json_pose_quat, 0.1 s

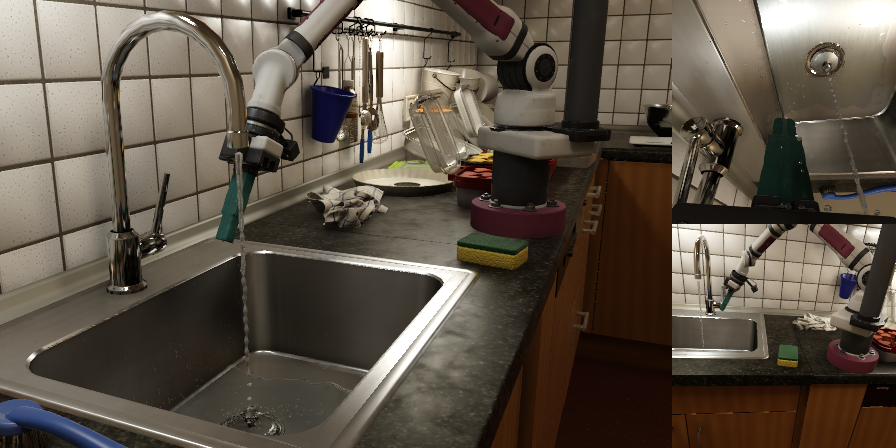R 566 120 934, 38 24 -89, -52 86 1, 0. Camera 721 973 1164, -34 -91 -25, -94 35 0
{"arm": {"position": [0.566, 0.120, 0.934], "rotation": [0.223, -0.259, 0.937, 0.068], "gripper": 0.000}}

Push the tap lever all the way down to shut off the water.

{"arm": {"position": [0.595, 0.096, 0.966], "rotation": [0.263, -0.274, 0.922, 0.078]}}
